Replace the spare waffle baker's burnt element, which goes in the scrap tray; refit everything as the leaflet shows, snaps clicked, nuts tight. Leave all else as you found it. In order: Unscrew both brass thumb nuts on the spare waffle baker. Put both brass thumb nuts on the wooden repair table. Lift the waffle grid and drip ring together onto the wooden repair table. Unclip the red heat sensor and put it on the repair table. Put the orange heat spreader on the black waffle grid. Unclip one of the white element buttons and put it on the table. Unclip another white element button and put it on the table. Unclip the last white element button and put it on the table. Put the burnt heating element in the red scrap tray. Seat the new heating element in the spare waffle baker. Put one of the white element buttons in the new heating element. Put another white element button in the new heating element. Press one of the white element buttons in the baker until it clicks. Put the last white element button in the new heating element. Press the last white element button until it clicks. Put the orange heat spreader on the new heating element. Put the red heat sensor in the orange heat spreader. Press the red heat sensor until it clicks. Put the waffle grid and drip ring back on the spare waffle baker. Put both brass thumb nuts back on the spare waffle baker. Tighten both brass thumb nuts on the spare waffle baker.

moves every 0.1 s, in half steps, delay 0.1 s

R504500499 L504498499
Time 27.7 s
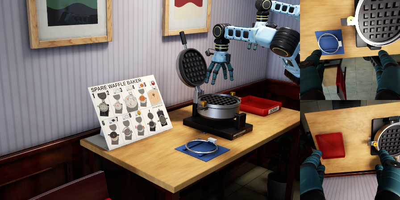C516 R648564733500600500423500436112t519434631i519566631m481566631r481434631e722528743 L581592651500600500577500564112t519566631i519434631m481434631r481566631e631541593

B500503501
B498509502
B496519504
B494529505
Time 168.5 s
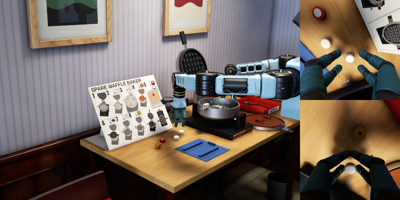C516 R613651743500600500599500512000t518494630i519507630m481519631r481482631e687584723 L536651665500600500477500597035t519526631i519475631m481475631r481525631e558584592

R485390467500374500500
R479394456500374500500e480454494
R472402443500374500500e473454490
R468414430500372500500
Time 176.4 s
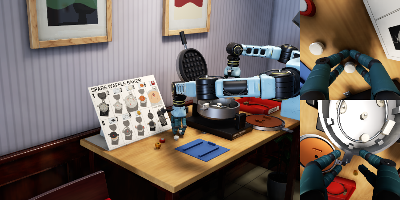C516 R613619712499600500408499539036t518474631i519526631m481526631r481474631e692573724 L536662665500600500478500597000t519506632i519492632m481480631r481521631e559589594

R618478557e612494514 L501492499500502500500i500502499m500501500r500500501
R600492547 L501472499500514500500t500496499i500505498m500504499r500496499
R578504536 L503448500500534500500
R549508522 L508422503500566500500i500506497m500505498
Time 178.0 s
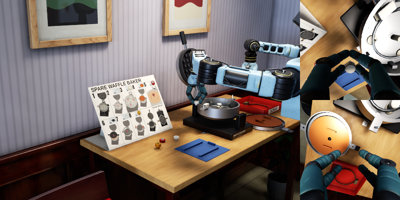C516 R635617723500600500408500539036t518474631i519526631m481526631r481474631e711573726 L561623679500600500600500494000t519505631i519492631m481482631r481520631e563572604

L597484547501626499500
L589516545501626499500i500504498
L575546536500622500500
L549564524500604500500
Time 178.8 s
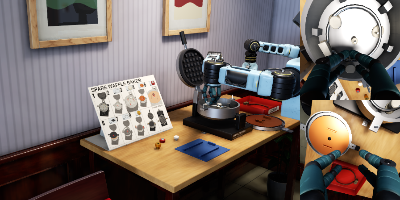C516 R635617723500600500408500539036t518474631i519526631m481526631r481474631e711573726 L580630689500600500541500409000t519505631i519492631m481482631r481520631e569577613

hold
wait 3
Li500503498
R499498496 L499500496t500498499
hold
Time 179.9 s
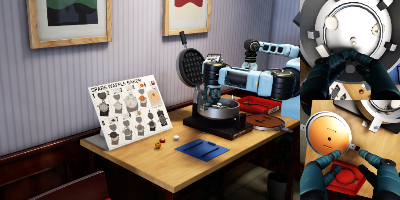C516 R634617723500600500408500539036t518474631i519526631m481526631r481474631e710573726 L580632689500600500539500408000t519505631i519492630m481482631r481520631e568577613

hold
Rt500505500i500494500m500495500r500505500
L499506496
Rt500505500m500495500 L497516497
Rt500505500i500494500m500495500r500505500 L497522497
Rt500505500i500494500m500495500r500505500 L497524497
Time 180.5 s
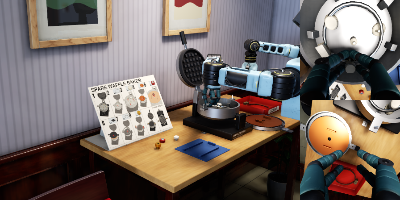C516 R634617723500600500408500539026t518479631i519521631m481522631r481478631e710573726 L580633689500600500539500408000t519505631i519492630m481482631r481520631e568578613

Rt500505500m500495500 L500522497
Rt500505500i500494500m500495500r500505500 L500520497
Rt500505500i500494500m500495500r500505500 L500514497
Rt500505500i500494500m500495500
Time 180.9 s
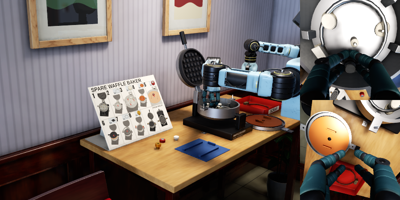C516 R634617723500600500408500539014t518485631i519515631m481516631r481483631e710573726 L579636689500600500539500408000t519505631i519492630m481482631r481520631e568579613

Rt500505500i500494500m500495500r500505500
Rt500505500i500494500m500495500r500505500
Rt500505500i500494500m500495500
Rt500505500i500495500m500495500r500505500
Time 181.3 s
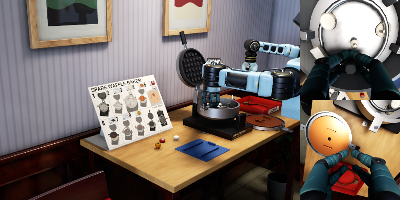C516 R635617723500600500408500539001t518491631i519508631m481511631r481489631e710573726 L580637689500600500539500408000t519505631i519492630m481482630r481520631e568579613

Rt500504500m500495500r500505500
Rm500495500r500505500
Rt500503499i500496499m500498500r500501500
Rt500506498i500492497m500495498r500505498
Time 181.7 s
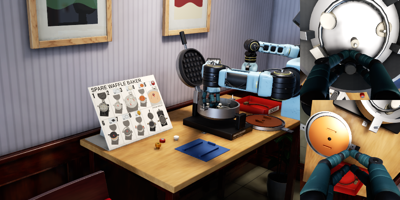C516 R634617723500600500408500539000t518494632i519507632m481506632r481492632e710573726 L579637689500600500539500408000t519505631i519492630m481482630r481520631e568580613

L499502496
Rt500505498i500493497
Rr500504498
Rt500504498i500494497
hold
L497500497
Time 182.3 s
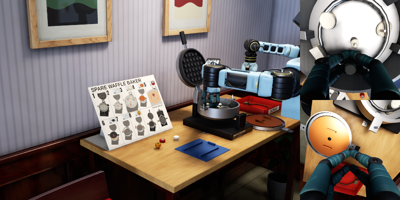C516 R634617723500600500408500539000t518494632i519506632m481506631r481493631e710573726 L579637689500600500539500408000t519505631i519492630m481482630r481520631e568580613

Rm500495498r500505498
hold
Ri500494497
Rt500503498 Lt500499499
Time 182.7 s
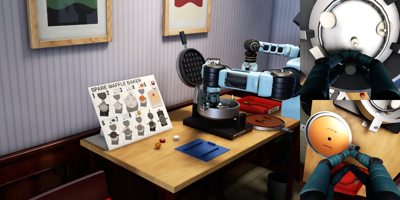C516 R634617723500600500408500539000t518494632i519507632m481506631r481493631e710573726 L579637689500600500539500408000t519505631i519492630m481483630r481520631e568580613

hold
Rr500504498
Ri500495497m500496498 Lt500504500i500497500m500501500r500498499
Lt500515501i500487501m500496501r500503500
Rt500503498 Lt500521501i500481501m500492501r500505501
L500500497500502500500t500518500i500483500m500492500r500506500
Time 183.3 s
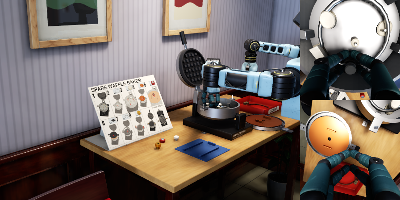C516 R634617723500600500408500539000t518494631i519507631m481506631r481493631e710573726 L579637689500600500539500408011t519514631i519487631m481481631r481521631e568580613

Li500489500m500494500r500504500
Rt500502499 L501496496500500500500t500503500i500496500
L501478496m500499500
R496498496i500496498 L500456497500496500500t500499500
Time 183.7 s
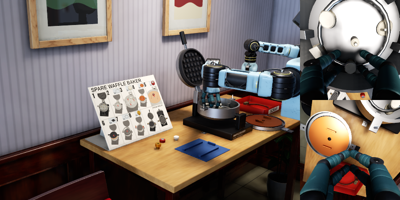C516 R634617723500600500408500539000t518494631i519506631m481506631r481493631e710573726 L579637689500600500539500408038t519527631i519473631m481474631r481525631e568579613

R477494486 L496430493500480500500
R454490473 L486416486500462500500
R421496457 L459416464500436500500t500499500i500501500e483456469
R394506444 L430430443500416500500
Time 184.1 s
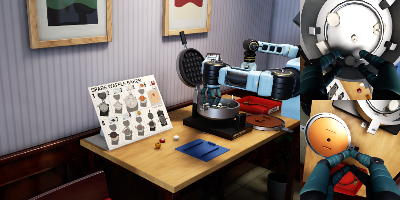C516 R631616721500600500408500539000t518494631i519506631m481506631r481493631e705572726 L578627688500600500549500413037t519526631i519473631m481474631r481526631e567574611

R376520437 L403458424500404500500
R368530431t500502499m500497498 L389486413500398500500
R368538431r500503498 L383512407500396500500
R372546433 L385528406500396500500
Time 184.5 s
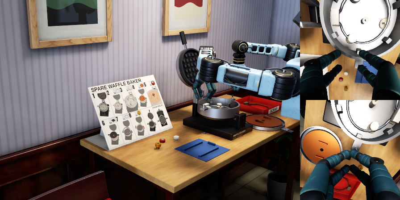C516 R612619712501600500408501539000t518494631i519506631m481506631r481493631e685573722 L564621678500600500585500447035t519526631i519474631m481474631r481526631e561572599

R385556437 L386542407499396499500
R403566447 L389552410499396499500
R432566463 L393564414499396501500
R462562478 L402576420499396501500
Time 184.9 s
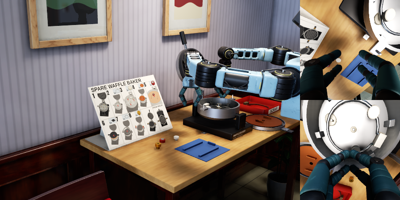C516 R595628703501600500408501539000t518493630i519506631m481506630r481493630e669576715 L546627664501600501600499500035t519526631i519474631m481474631r481526631e557575586

R485546490t500502499 L414590430499398501500
R497534497 L428602441499400501500
R501522501i500497498 L451598459499414501500
R504516501 L471584473499432501500
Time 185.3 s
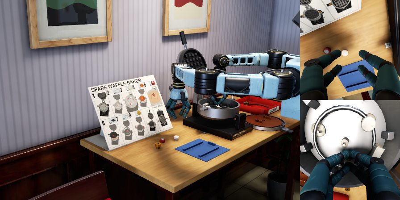C516 R591635701500600500408500539000t518493630i519506631m481506630r481493630e667579713 L532641653501600500586499552035t519526631i519474631m481474631r481526631e556581580

R504518501 L487556487500458503500
R503518503 L497530497501478501500
R503520503
L500504503
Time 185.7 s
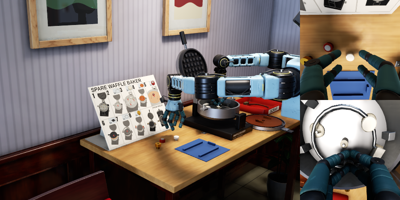C516 R591635701500600501408499539000t518494630i519507630m481505630r481492629e667579713 L530650650500600500571500571035t519526631i519474631m481474631r481526631e556584580

hold
hold
hold
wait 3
L503498506
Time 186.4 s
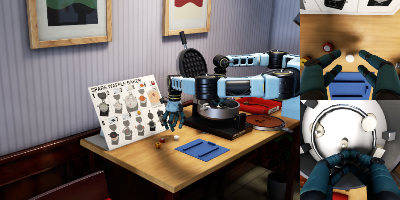C516 R591635701500600501408499539000t518494630i519507630m481505629r481492629e667579713 L530651651500600501571499571035t519526631i519474631m481474631r481526631e556584580

hold
hold
L501500504
hold
hold
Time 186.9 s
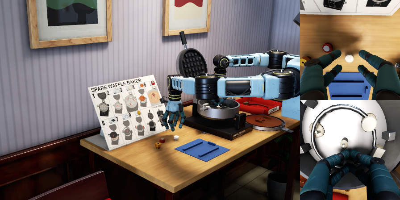C516 R591635701500600501408499539000t518494630i519507630m481505629r481492629e667579713 L530650651500600501571499571035t519526631i519474631m481474631r481526631e556584580

R503496503 L500518500t500498500i500502500m500502500r500499500
R499476499 L501536499499500501500t500497499i500506499m500505499r500495499
R477454486 L501550499t500499500i500501500m500501500r500499500
R455442469 L503552497
R433462449 L504544496
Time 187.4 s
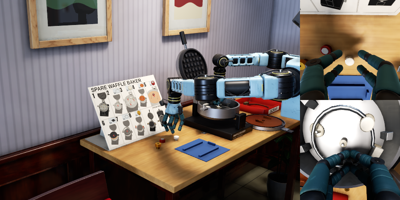C516 R589632701500600500408500539000t518494630i519507630m481506630r481493630e664577711 L529656652500600500571500571030t519524631i519477631m481477631r481523630e556586581

R423496441 L504538496i500499500
R437526453 L503526497
R461542471 L503516500
R483540489 Le500496508
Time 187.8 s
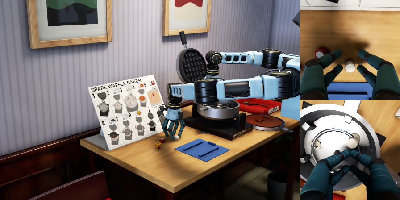C516 R578631693501600500408501539000t518494630i519507630m481506630r481493630e654577701 L529662651500600500571500571032t519524631i519476631m481476631r481524631e557588581

R497532497 L504500501
R501524499i500495499
R501526499t500505498i500491497m500493497r500507497
R501530499i500490497
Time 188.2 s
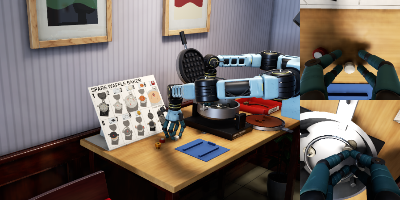C516 R577633692499600500408499539000t518494630i519507630m481506630r481493630e653579700 L530662651499600500571500571032t519524631i519476631m481476631r481524631e557587582

R501532499t500506498
Rt500506499i500489498r500507498
Rm500493497
R501532499t500507499
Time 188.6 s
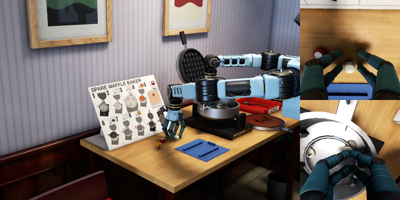C516 R577633692498600499408499539000t519494630i519507630m481505630r481493630e654579701 L530662651499600500571500571032t519524631i519476631m481476631r481524631e557588582

Rr500508497
Ri500488497m500492497
Rt500506498
Rt500508498
R501534499
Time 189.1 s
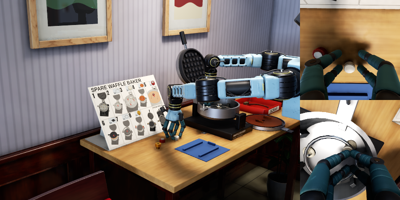C516 R577633692498600499408498539000t519494631i519506631m481506631r481494630e654579701 L530662651499600500571500571032t519524631i519476631m481476631r481524631e557588582

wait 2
L497502500
hold
L497504500
hold
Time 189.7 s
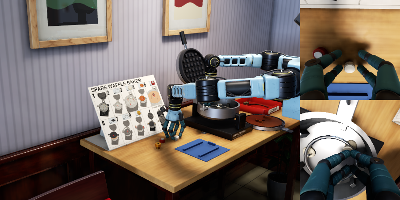C516 R577633692498600498408498539000t519494631i519507631m481505631r481494630e654579701 L530662651499600500571500571032t519524631i519476631m481476631r481524631e557588582

L497502500
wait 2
R501514499t500505499i500490497m500494498r500505498
R501496499503504494500t500495500i500502499m500505500r500496500
R501484499503530494500t500484500i500514500m500516500r500485500
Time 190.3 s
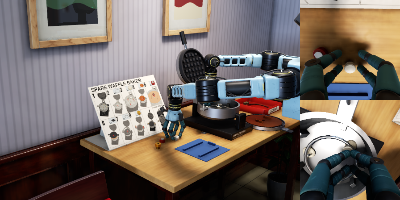C516 R577633692498600498408499539000t519494631i519507631m481506631r481493631e654579701 L530662651499600500571500571032t519524631i519476631m481476631r481524631e557588582

R501476499503560497500t500481500i500519500m500520500r500482500 L500500500
R506468497503590497500t500482500
R509470497501610499500t500492500m500509500
R507474499500620500500
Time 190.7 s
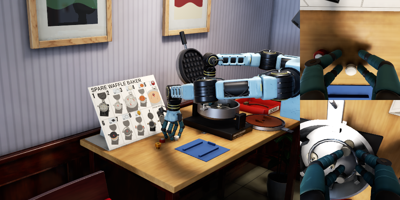C516 R576630692500600500424500565032t519475631i519523631m481523631r481477631e653577700 L529662651500600500571500571032t519524631i519476631m481476631r481524631e556588581

R503478500500624500500
R503480500500624500500
R504480499500624500500
R504480499500624500500
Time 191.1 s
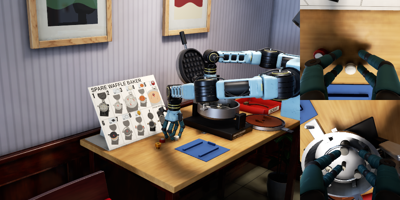C516 R576627692500600500479500598035t519474631i519525631m481525631r481475631e653575700 L529662651500600500571500571032t519524631i519476631m481476631r481524631e557588582

R504480499500624500500
R504480499500626500500
R506480497500626500500
R509482494500626500500
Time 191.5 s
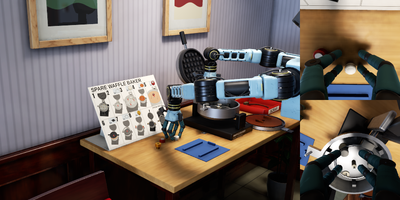C516 R577624692500600500543500590035t519474631i519525631m481525631r481475631e653573700 L529662651500600500571500571032t519524631i519476631m481476631r481524631e557588582

R511488494500624500500e501484501
R513498493500624500500e504490504
R511508494500624500500
R510514493499626499500
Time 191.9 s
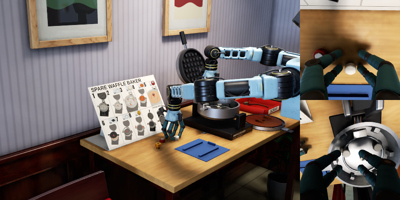C516 R578622691500600500590500545035t519474631i519525631m481525631r481475631e654571701 L529662651500600500571500571032t519524631i519476631m481476631r481524631e557587582

R509518494499626499500
R509518494499626499500
R507518496500624500500
R507518496500624500500
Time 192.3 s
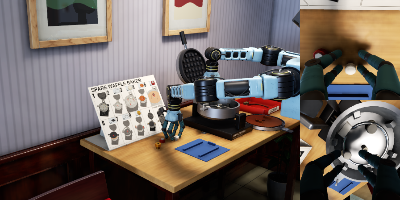C516 R578625690500600500598500480035t519474631i519525631m481525631r481475631e655572702 L529662651500600500571500571032t519524631i519476631m481476631r481524631e557587582

R507520499500624500500
R506520497500620500500
R504518499500610500500
R504512499500580500500
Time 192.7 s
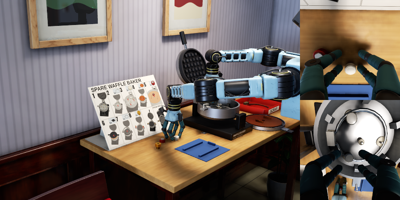C516 R579628689500600500566500425035t519474631i519525631m481525631r481475631e655573702 L529662651500600500571500571032t519524631i519476631m481476631r481524631e557587582

hold
hold
R503500500500508500500 L503498500
hold
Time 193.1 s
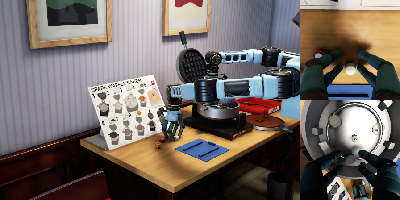C516 R579629689500600500543500410035t519474631i519525631m481525631r481475631e655573702 L529662651500600500571500571032t519524631i519476631m481476631r481524631e557587582

hold
hold
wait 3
R507500501
hold
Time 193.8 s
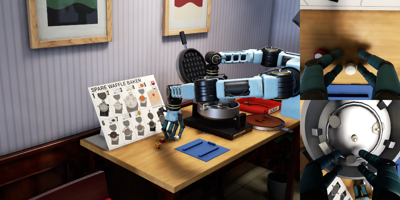C516 R579629689500600500542500409035t519474631i519525631m481525631r481475631e655573702 L529662651500600500571500571032t519524631i519476631m481476631r481524631e557587582

hold
hold
R504498501
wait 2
R508516500499498501500t500503499i500496499m500497499r500503499
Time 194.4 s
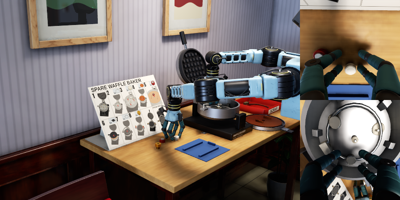C516 R579629690500600500542500409035t519474631i519525631m481525631r481475631e655573702 L529662651500600500571500571032t519524631i519476631m481476631r481524631e557587582

R511532497t500507498i500490497m500490497r500509498
R511544497t500503499i500496499m500496499r500503499
R508540500t500506499i500490498m500490498r500509498
R506528500t500497502i500505502m500505502r500496502
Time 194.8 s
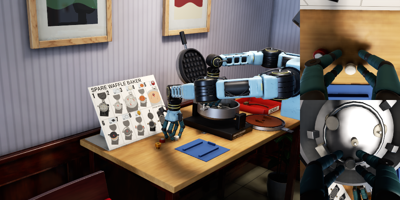C516 R580634690500600500543500410024t519479630i519519629m481519629r481480629e656576704 L529662651500600500571500571032t519524631i519476631m481476631r481524631e557587582

Rm500505502
Rt500496501m500507502r500494502
R503504500
hold
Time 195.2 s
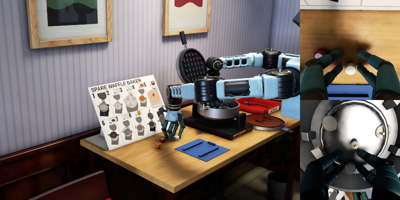C516 R580637690500600500543500410031t519476631i519524631m481524631r481477631e656577704 L529663651500600500571500571032t519524631i519476631m481476631r481524631e557587582

Rm500501500
Rt500505500i500494500m500495500r500505500
hold
R503498500m500495500r500505500
Rt500505500i500494500m500495500r500505500
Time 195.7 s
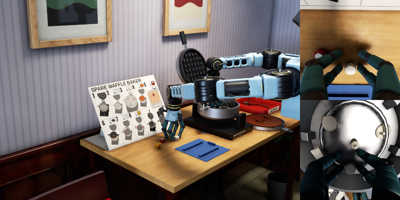C516 R581637689500600500543500410023t519480631i519520631m481521631r481480631e656577704 L529662651500600500571500571032t519524631i519476631m481476631r481524631e557587582

Rt500505500i500494500m500499500r500502500
Rt500505500i500494500r500500499
Rt500505500i500494500
Rt500505500i500494500
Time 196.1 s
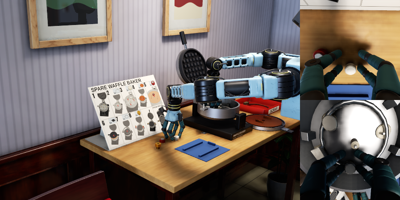C516 R580637689500600500543500410012t519486631i519514631m481521632r481480631e656577704 L529662651500600500571500571032t519524631i519476631m481476631r481524631e557587582

Rt500505500i500494500
Rt500505500i500494499r500499500
Rt500505500i500495499
Rt500505500i500496500
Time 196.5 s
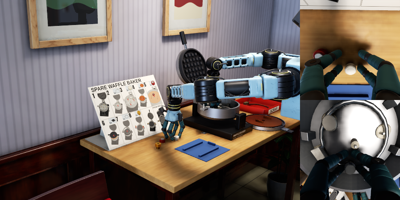C516 R580637689500600500543500410000t519491631i519507631m481520631r481479631e656577704 L529662651500600500571500571032t519524631i519476631m481476631r481524631e557587582

Rt500502499i500496498m500494498r500504499
Rt500502498i500495497m500493498r500505499
Rt500501498i500495497m500494498
Rt500503499i500494498m500493499r500506499
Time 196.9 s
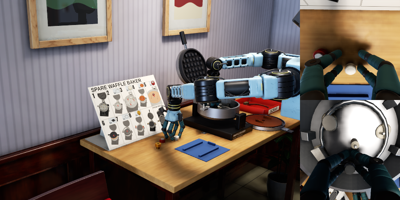C516 R580637689500600500543500410000t519493631i519506631m481519631r481480631e656577704 L529662651500600500571500571032t519524631i519476631m481476631r481524631e557587582

hold
R503496500
R503494500m500494498
R503492500
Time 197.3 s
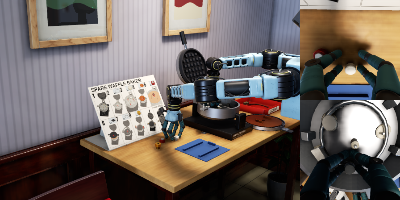C516 R581636689500600500543500410000t519493631i519505631m481518632r481480631e656577704 L529662651500600500571500571032t519524631i519476631m481476631r481524631e557587582

R503492500
R503492500
hold
hold
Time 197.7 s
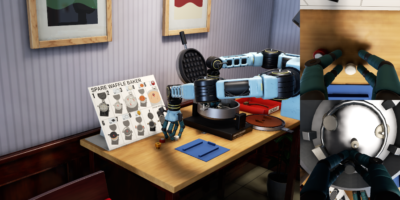C516 R580635689500600500543500410000t519493631i519505631m481518631r481480631e656576704 L529662651500600500571500571032t519524631i519476631m481476631r481524631e557587582

Ri500496498
hold
hold
R503490500
